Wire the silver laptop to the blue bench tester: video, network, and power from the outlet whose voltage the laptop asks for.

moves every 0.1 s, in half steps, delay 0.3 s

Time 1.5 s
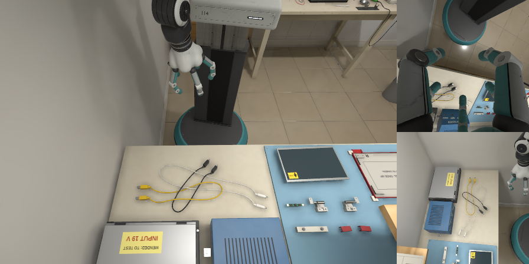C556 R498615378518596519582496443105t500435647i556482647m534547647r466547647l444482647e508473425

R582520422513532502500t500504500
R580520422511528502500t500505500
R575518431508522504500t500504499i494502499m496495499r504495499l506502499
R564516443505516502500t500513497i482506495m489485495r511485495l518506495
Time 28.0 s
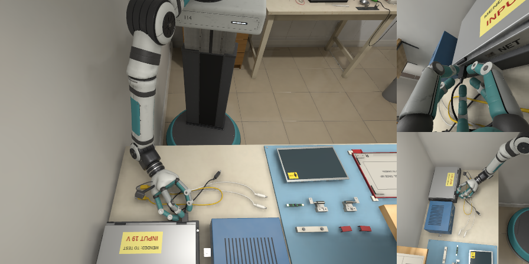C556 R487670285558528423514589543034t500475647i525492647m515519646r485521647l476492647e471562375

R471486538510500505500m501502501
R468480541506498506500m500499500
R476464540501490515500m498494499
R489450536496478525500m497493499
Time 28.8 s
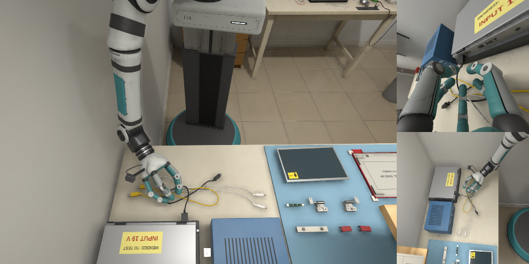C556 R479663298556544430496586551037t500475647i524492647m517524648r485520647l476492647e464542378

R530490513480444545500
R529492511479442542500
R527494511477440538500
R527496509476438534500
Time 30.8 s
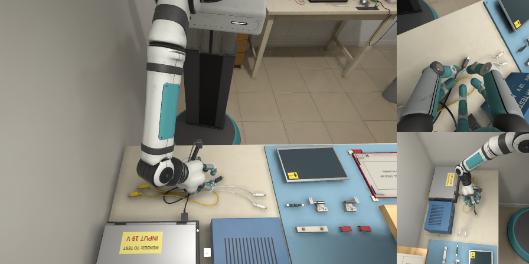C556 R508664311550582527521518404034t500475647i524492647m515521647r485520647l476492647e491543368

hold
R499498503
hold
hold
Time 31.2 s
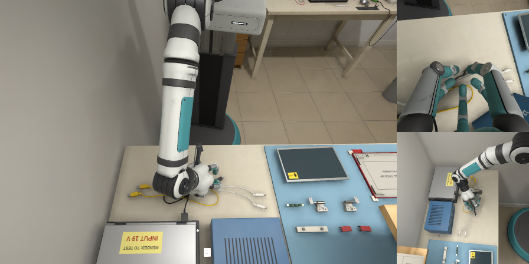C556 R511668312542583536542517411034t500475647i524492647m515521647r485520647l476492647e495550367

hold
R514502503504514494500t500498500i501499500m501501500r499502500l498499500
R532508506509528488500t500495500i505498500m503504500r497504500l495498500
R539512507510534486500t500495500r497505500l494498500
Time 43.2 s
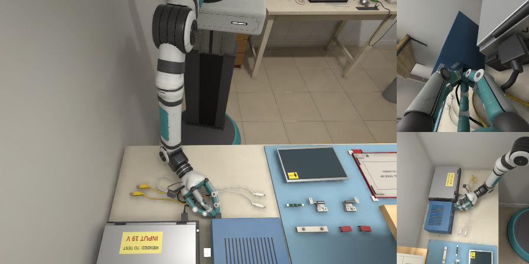C556 R512671284559515421524591535010t500488646i508498644m509510646r495513646l488494647e485566370

R496500508508500505500i509497501m506510501r491506501l496499500
R495500508511500507500i507497500m505509501r493504500
R493500509512500509500i504498500
R490498514512500509500i502499500r497502501
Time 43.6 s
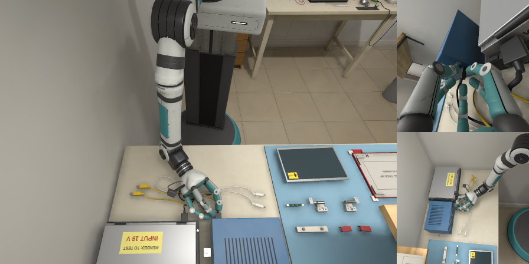C556 R512670285558521421521590539031t500475647i524492647m513517646r486520646l477493646e485562370

R487494517511500507500i500500501m502504501
R483490523511498507500i498501500m501502501r500501501
R477488530509498507500i497501500m498497500
R470484536509500507500i497501500m497496500r502500501
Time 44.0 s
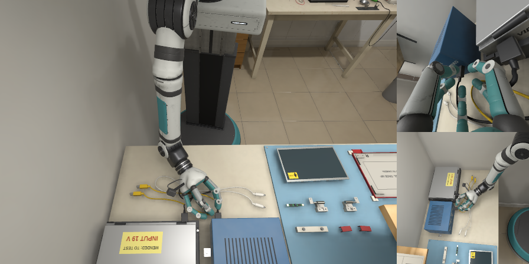C556 R511670287556531423515587546039t500475647i529490647m517524647r482522646l476492646e485556369

R466480540511502507500t500502500m499498500r502499500l501500501
R462462535517508507500i496502499m498497499r504496499l502500500
R458446530527514505500t500503499i495502498m497495498r504495498l504501499
R456444518541526509500t500511495i484505492m490486492r511486492l515505492
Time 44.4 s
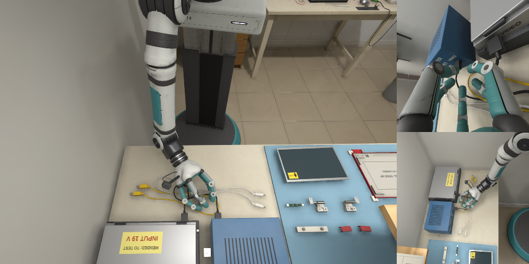C556 R506668293555539426511584553038t500475647i526491647m515522647r483523647l476492646e482548370

R452454509552536513500t500500501i499500500m499498500r501499500l500501500
R452466502553546517500t500504499i495502498m497496498r503496498l506502498
R451476499552550520500t500495503i506498504m504505504r496506504l493498504
R453484498546554522500
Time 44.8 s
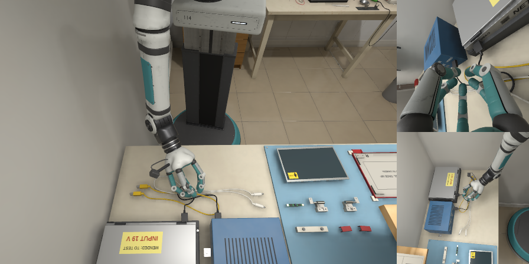C556 R496659298541560431515570570018t500482644i516495643m510514643r490514643l485495643e480528374

R454488497539556524500t500496501r497504502
R468494499526542518500
R481496500514526510500
R489498500506514506500
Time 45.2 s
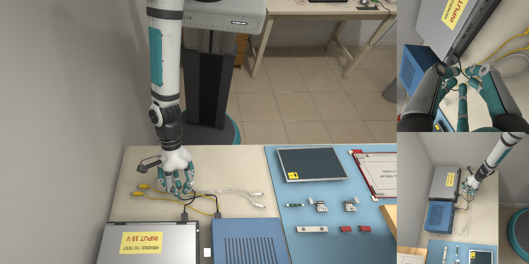C556 R484655299507585448536547581027t500478647i520493646m512517646r487518646l480494646e489512378

R494498500503506503500
hold
R499498503500502500500
hold
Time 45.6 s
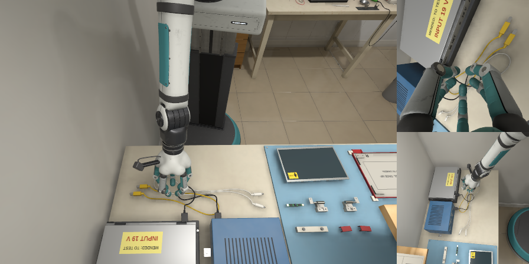C556 R480655299493590457547541578029t500477646i521493647m513518646r486519646l479493647e494511377

hold
hold
R477504502512524504500
R456510501523550511500
R454514502526560518500
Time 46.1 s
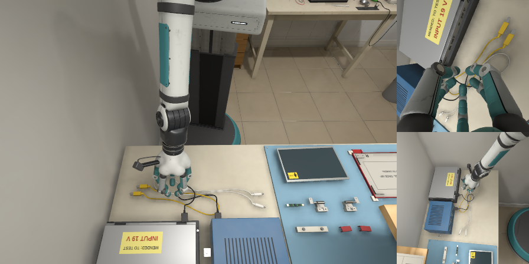C556 R480655299493590457548541578029t500477646i521493647m513518647r486519646l479493647e494511377

R460514500521560524500
R463514498515560529500
R466514500510560533500
R468514501503558537500
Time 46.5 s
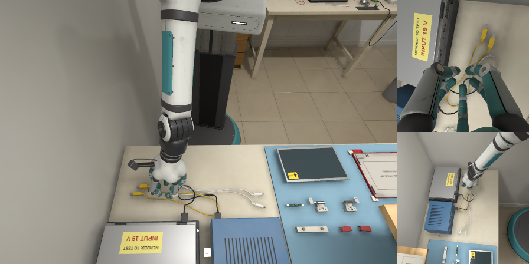C556 R473657299476594474566535567029t500477646i521493647m513518647r486519646l479493647e496515375

R468516501498556541500
R468520499492554543500
R468522501489550540500
R473528501488538532500
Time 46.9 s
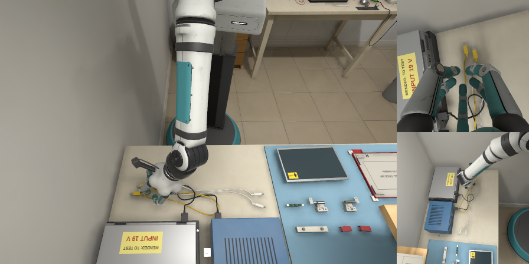C556 R465660299449586497580548537029t500477646i521493647m513518647r486519646l479493647e502530369

R480532503489526523500
R489522504492512513500
hold
hold
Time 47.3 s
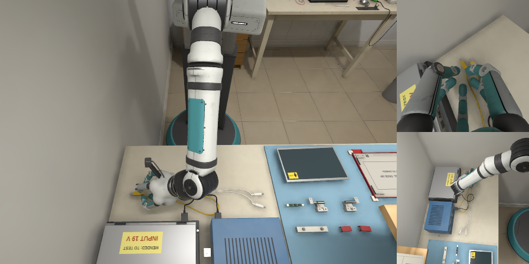C556 R458665299430570514571570505029t500477646i521493647m513518647r486519646l479493647e505553366

R499498503500500500500
hold
hold
R486506507494496500500t500498500i502499500m501502500r499501500l498499500
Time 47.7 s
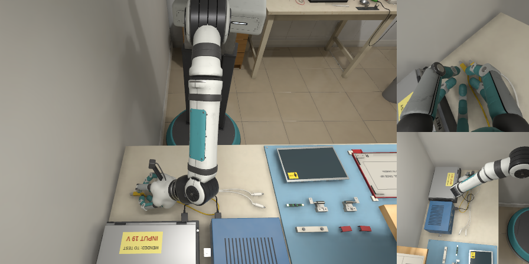C556 R456668299426566516566575499029t500477646i521493647m513518647r486519646l479493647e505559366

R472512512490494502500t500496500i504499500m503504500r498503500l496498500
R467514514487492500500i504499500
R471514513485492501500
R481520511
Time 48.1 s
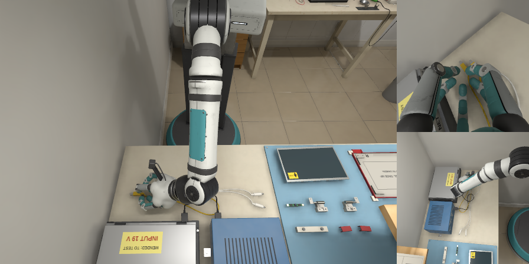C556 R455668299426566514566575498030t500477646i522493647m513518647r486519646l478493647e505559366

R493524505
R499522503500498500500
R499512503
R493504511
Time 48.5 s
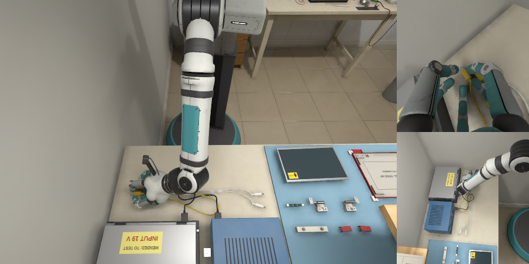C556 R450672301425566506566575495037t500473646i525492647m516522647r484521646l475491647e502555366

R486502515t500501500i498501500m500500501r501499500l502501500
R484502510i497501499m499500500r501498499l503501499
R488504502t500505498i493502497m497496498r504494497l507503497
R494508500t500508497i489504495m494493496r507491495l511504495
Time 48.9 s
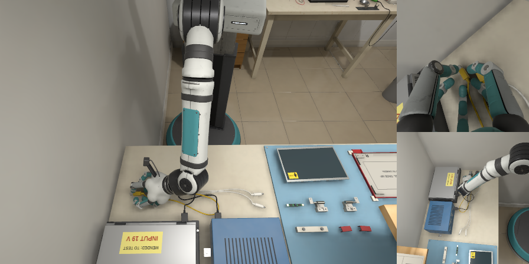C556 R449675302425566505566575496036t500473646i526492647m515520646r484522646l475491647e502558366

R498510501t500508497i490503495m494493496r507491496l510504495
R503510501l507502497
R503508501t500495503i507498504m504508505r496506504l492497504
Ri509497505m505512506r494509505
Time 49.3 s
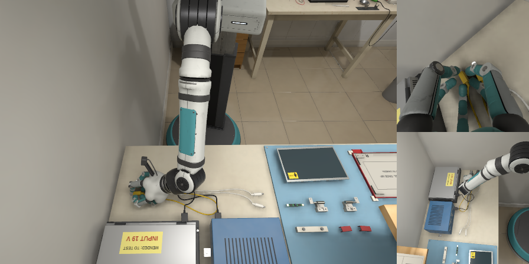C556 R448676302425566505566575496025t500478645i519494644m512515644r488516644l481494644e500558367

R501504502m505515507r492512506
Rt500502501i501500502m500507504r498504504l501500502
Rt500507500i496502501m497502503r501499503l506502501
Rt500510500i493503501m495499502r504496502l510503500
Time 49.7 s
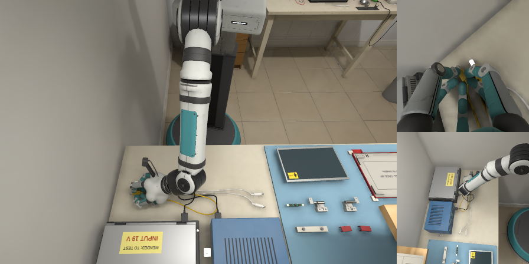C556 R448677302425566505566575496020t500478646i518494645m512510643r490513643l480494645e501560367

Rt500506500i496502501m496501502r503498501l506502500
Rt500505500i496502500m495501501r504498500l506502499
Rt500502499i497502498m495502500r503498499l504501498
Rt500506497i492504496m492498497r507494496l508503496
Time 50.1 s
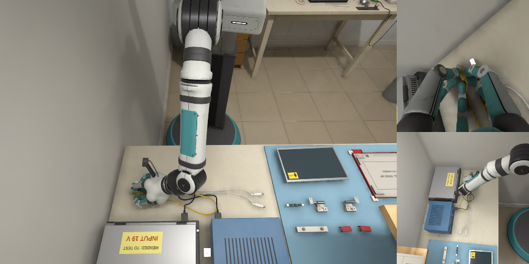C556 R449678302425566505566575496016t500483647i517494647m512509645r490511646l483494647e501560367

Rt500506497i491504495m492497496r507494495l508503495
R497500503l507503496
R497498503m493498497
R497496503r506494496
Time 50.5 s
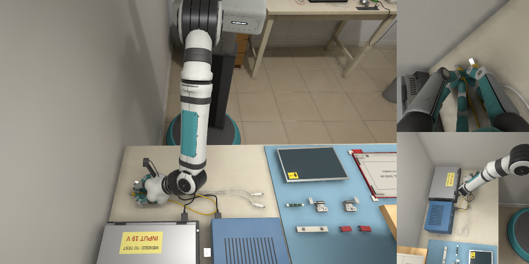C556 R449678302425566505566575496009t500488646i513494646m511507646r491509647l488496646e501560367

R497494503
R497492503
R499488503i494502497
R499482503
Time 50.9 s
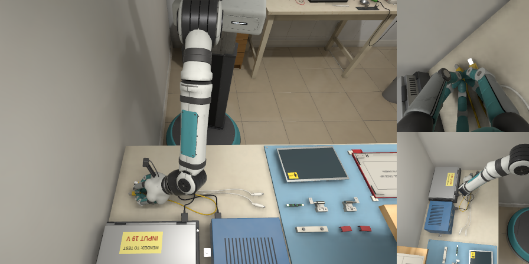C556 R448678302425566505566575496006t500490645i512496646m510506645r492509646l489497646e501560367

R499476503t500503498i493503496m493497497r507492494l507502496
R499470503t500498502i501501501m499505502r501500500l498499502
R499466503t500499500i499502499m497502500r503497498l501500500
R498466501t500503498i494502496m494498497r506493495l506502496
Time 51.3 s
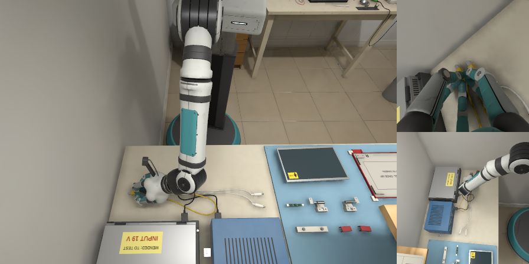C556 R448676302425566505566575496007t500490645i511495646m510506645r491510647l489497645e501558367

R499468503t500499500i499501500m497501501r503498499l501500500
R499474503t500499501m496502501
hold
Rm495501500r504497498
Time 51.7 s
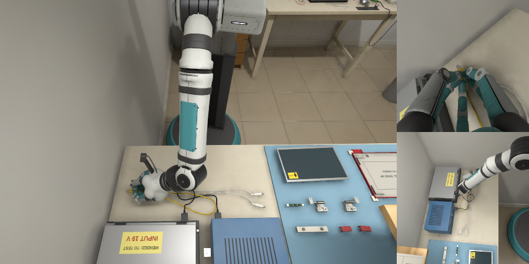C556 R448669302425566505566575496008t500489646i512496646m510508646r491510647l489497646e501551366

hold
Rr505496497
Rm495500499
Rm499499499r502498499
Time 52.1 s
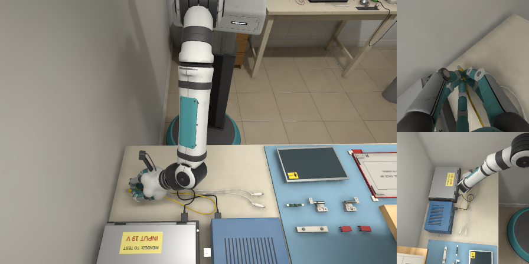C556 R448666302425566505566575496011t500488647i513496647m509510648r491511648l488496647e501548366

Rm500499499r501499500
hold
R499498503499500498500t500498500i501500500m501501499r499502499l498499500
R498502507500496494500t500494500i504498500m503504499r497504499l495498500
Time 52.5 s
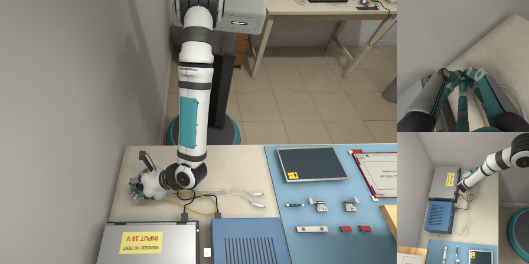C556 R448666302425566505566575496008t500488647i512496647m506510648r493510647l488496647e501548366

R500504511500494489500t500491500i507497500m505507500r495507500l492497500
R500504511500492487500t500490500i510497500m507509500r493509500l490497500
R500504511500492487500t500489500i511497500m507510500r493510500l489497500
R500506511500492487500t500492500i509497500m506508500r494508500l491497500
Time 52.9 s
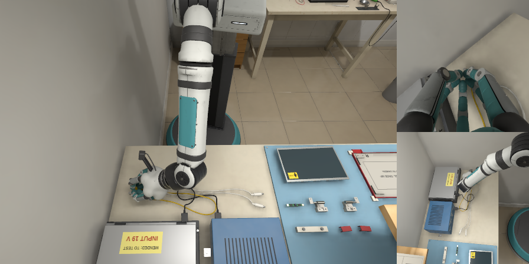C556 R448667303426567504567574497011t500486647i513496647m508511646r492511646l486495647e501547366

R500506511500492487500
R500506511500492487500
R500504511500492487500
R500504511500492487500
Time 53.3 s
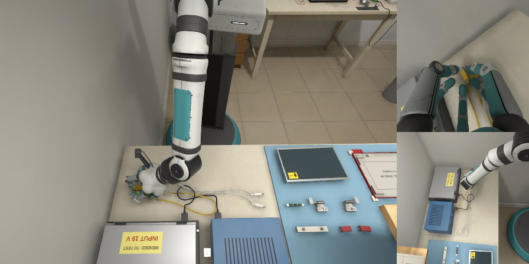C556 R449668304432574500574568501037t500473647i524492647m515521646r485521646l475492647e498542367

R499508509498494490500
R500520506500496494500
R499526504
R498522505
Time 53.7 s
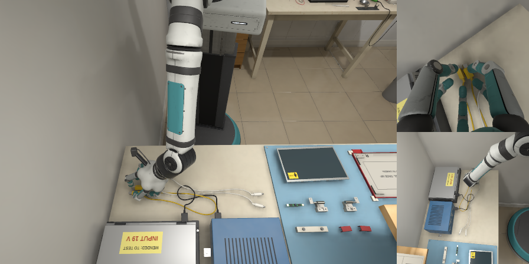C556 R449670306439579496579561505042t500471647i527491647m517524647r483524647l472491647e496538368

R495510508
R492504513500496500500
R488500519500492500500
R486498526500486500500
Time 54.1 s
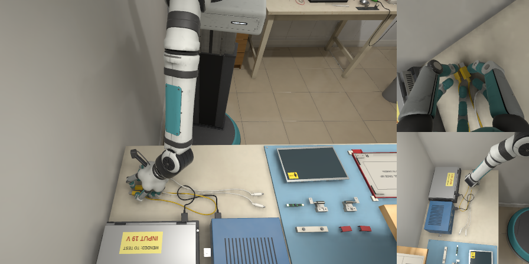C556 R449675307442581495581559507042t500471647i527491647m517524647r483524647l472491647e495540368

R487498530500482500500
R488498532497482499500
R490496531499484498500
R494486519500490500500
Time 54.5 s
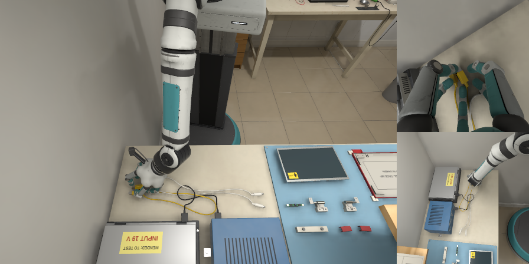C556 R447676310442581492580559512042t500471647i527491647m517524647r483524647l472491647e493538368

R498476505499498503500
R504462494498506507500
R510458486498510511500t500502500i497501500m499498500r502498500l502501500
R518472474499514515500t500501499i498501499m499499499r501499499l502501499
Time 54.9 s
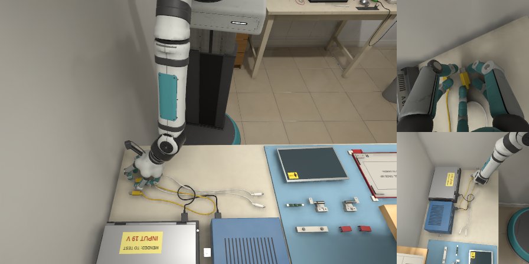C556 R445675315444581485579558520042t500471647i527491647m517524647r483524647l472491647e490533370

R526490467499518515500t500504499i494502498m496495498r504495498l506502498
R532500465499520515500t500502500i498501500m499499500r501498500l502501500
R530500466497520516500t500499500r500499500
R530500466497520516500t500503499i495502499m498497499r503496499l504501499
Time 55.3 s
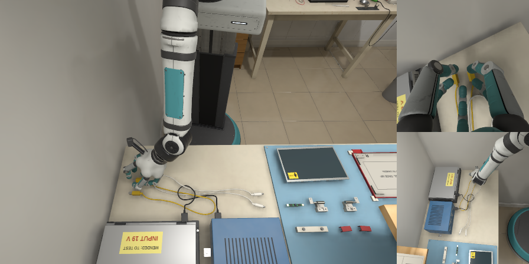C556 R447667312437576488575564515040t500473646i526491647m517523646r484523647l473491647e495531369

R526498472498518513500t500501501i500500501m500500501r501500501l501500501
R514498486t500501500i498501499m499499499r501499499l502501499
R504498499499502503500t500499501i503499501m501501501r499502501l498499501
Rl499500500
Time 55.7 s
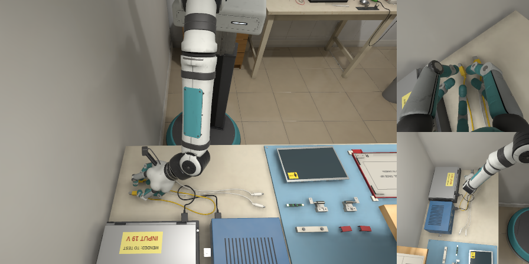C556 R454667304427568497568573503035t500474646i523493646m515521646r485520646l476492646e503542367

Rm500500501r499501501
R492502501
R475510501
R458516502501502502500
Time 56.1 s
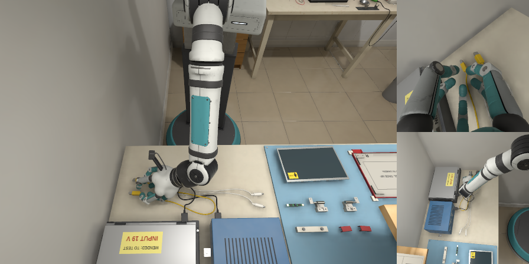C556 R456667302425566500566575500034t500475647i523493646m515521646r486520646l477492646e505546366

R452518502
R456522503499502503500
R475524502
R492526503
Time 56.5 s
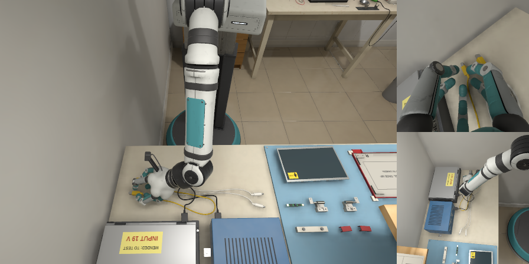C556 R451669302424565501565576500034t500475647i524492647m515520647r485520647l477493646e503549366

R503522501500500500500
R505516502
R505512502
R505512502m500503501
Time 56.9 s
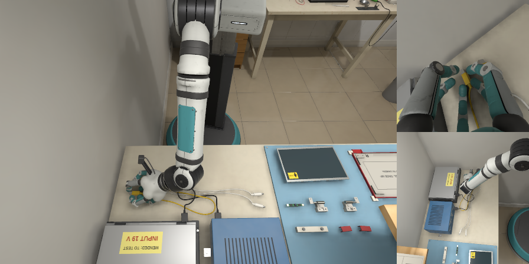C556 R446675302424565501565576499034t500475647i524492647m515520647r485520647l477493646e500556367

R505510502t500503500i497501500m498502501r501502502l502500500
Rt500506500i494502500m496500501r503501502l505501500
Rt500509500i491503500m493499502r505499502l508503500
R499506504t500510500i489503500m493499502l510503501
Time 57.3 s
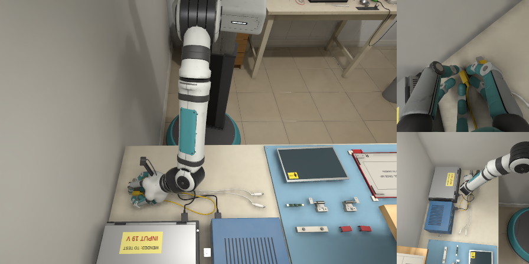C556 R447677302424565502565576499028t500475647i524492647m515514645r486514645l477493646e500559367

Rt500505500i494502500m495500501r505500501l505502500
Rt500505500i495502499m498503500r502503501l505502500
Rt500503498i495502497m495498497r505499498l505502497
Rt500506497i491503495m492494496r507495496l509503495
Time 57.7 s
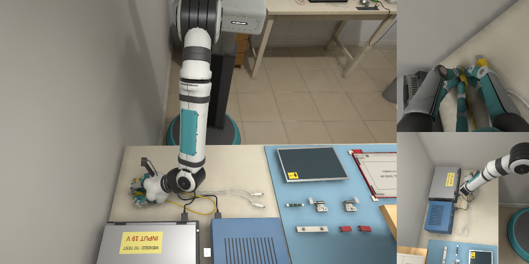C556 R447678302424565502565576499016t500484647i516495647m512510647r489510646l483495647e501559367

Rt500505497m492494496r507495496
R498500505
R497496503
hold
